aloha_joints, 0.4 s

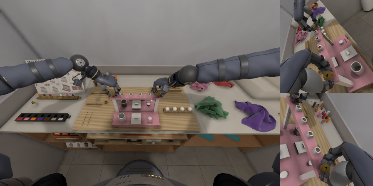R joints 123 41 -132 121 71 -34 52, 489 -108 1042, 0 0 -100, 79 61 0, 17, tips 15 32 124, 24 63 125, 6 65 125, -10 42 56, -22 42 51. L joints 100 54 -104 103 121 -56 -49, 491 162 1043, 0 0 -100, -5 100 0, 17, tips 16 -31 124, 24 -62 125, 6 -63 125, -10 -43 56, -22 -42 51. Torso joints 745. Base. Head 0 48. Camera 128 1 1455, 67 0 -74, 0 -100 0
[1.739, 0.941, -1.813, 1.790, 2.118, -0.976, -0.859, 0.17, 0.016, -0.031, 0.124, 0.024, -0.062, 0.125, 0.006, -0.063, 0.125, -0.010, -0.043, 0.056, -0.022, -0.042, 0.051, 2.154, 0.723, -2.302, 2.116, 1.242, -0.593, 0.906, 0.18, 0.015, 0.032, 0.124, 0.024, 0.063, 0.125, 0.006, 0.065, 0.125, -0.010, 0.042, 0.056, -0.022, 0.042, 0.051, 0.745, 0.000, 0.000, 0.000, 0.001, 0.837]

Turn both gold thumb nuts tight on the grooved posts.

[1.643, 0.740, -1.703, 1.503, 2.275, -1.441, -1.532, 0.02, 0.015, -0.044, 0.120, 0.023, -0.056, 0.123, 0.006, -0.057, 0.123, -0.011, -0.043, 0.055, -0.022, -0.042, 0.051, 2.002, 0.614, -2.081, 2.169, 1.042, -1.204, 1.752, 0.02, 0.016, 0.042, 0.122, 0.023, 0.060, 0.124, 0.006, 0.059, 0.123, -0.010, 0.043, 0.055, -0.021, 0.041, 0.051, 0.746, 0.000, 0.000, 0.000, 0.001, 0.837]
